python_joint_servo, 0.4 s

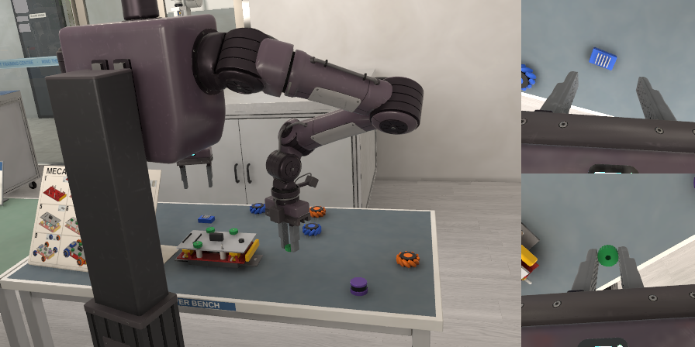R joints 53 57 -97 126 -67 -38 -11, 252 -189 906, 0 0 -100, -29 -96 0, 24. L joints 94 44 -126 94 -56 1 -13, 471 258 941, -1 0 -100, -47 88 0, 70. Torso joints 881. Base. Camera -735 -740 1482, 80 50 -32, 50 -86 -9
right.servo_j([0.925, 1.002, -1.701, 2.198, -1.176, -0.671, -0.197])
right.gripper.move(0.024)
left.servo_j([1.636, 0.773, -2.205, 1.639, -0.982, 0.015, -0.230])
left.gripper.move(0.070)
torso.move(0.881)
base.move(0.000, 0.000, 0.000)

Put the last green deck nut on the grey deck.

right.servo_j([1.112, 0.563, -1.855, 2.130, -1.314, -0.611, -0.007])
right.gripper.move(0.000)
left.servo_j([1.443, 0.647, -2.203, 1.400, -0.855, 0.004, -0.585])
torso.move(0.883)
